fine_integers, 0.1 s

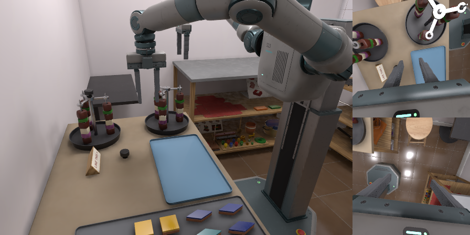R 408 -444 237, 0 0 -100, 0 -100 0, 128. L 677 55 184, -1 0 -100, -100 3 1, 50. Base. Camera 775 838 496, -23 -87 -44, -97 25 1
40809,-44399,23652,-31386,-8,26,12800,67686,5455,18427,21798,-22518,-7,5023,0,0,0

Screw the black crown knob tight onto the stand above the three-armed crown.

40834,-44382,23660,-31384,-7,39,12800,72249,8996,14155,23722,-20587,78,5024,6,-20,-1
